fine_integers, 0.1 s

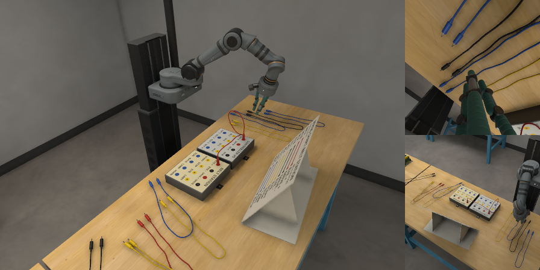R 546 148 69, -31 5 -95, 95 3 -31, 24. Base. Camera 1135 -1095 832, -52 65 -56, 80 59 -5
54598,14761,6911,-20098,-20440,2618,2411,0,0,0

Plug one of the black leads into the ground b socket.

54504,16974,5751,-20333,-20245,3459,2408,1,-16,-3
